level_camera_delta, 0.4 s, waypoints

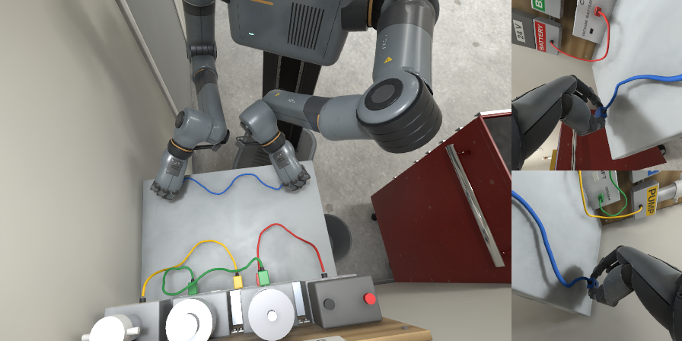R -265 753 243, -57 82 -5, -8 -12 -99, 5, tips 15 30 123, 25 60 125, 6 44 66, -13 41 59. L 121 750 271, 58 81 4, -22 12 97, 6, tips 16 -30 123, 25 -61 125, 6 -44 66, -13 -42 59. Base. Camera 792, -1 93 37, 100 1 0

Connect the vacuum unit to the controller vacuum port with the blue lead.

R520432456502475499495t504512496i499487495m500501499r500501498 L492437449508523498494t504481494i499518493m500500498r500499498 B500500500
